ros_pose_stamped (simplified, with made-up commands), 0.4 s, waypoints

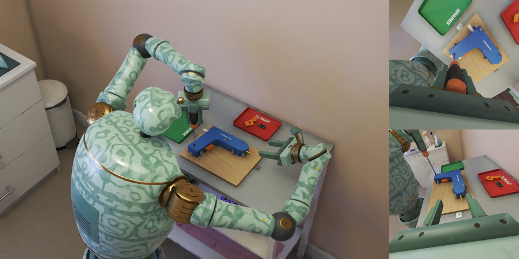R 565 -165 123, -24 88 -41, 96 27 -1, 56. L 400 58 198, 0 0 -100, 73 -68 0, 31. Base. Camera -444 -1041 1514, 43 56 -70, 79 -61 0
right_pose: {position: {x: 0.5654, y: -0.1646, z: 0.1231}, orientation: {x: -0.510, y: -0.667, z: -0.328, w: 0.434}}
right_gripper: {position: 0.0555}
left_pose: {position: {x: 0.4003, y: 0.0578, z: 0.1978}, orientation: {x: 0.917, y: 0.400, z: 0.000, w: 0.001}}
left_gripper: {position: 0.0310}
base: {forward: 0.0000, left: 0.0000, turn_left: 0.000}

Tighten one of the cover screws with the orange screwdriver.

right_pose: {position: {x: 0.5661, y: -0.1649, z: 0.1227}, orientation: {x: -0.511, y: -0.664, z: -0.327, w: 0.437}}
right_gripper: {position: 0.0564}
left_pose: {position: {x: 0.3997, y: 0.0621, z: 0.1932}, orientation: {x: 0.997, y: -0.075, z: -0.001, w: 0.001}}
left_gripper: {position: 0.0000}
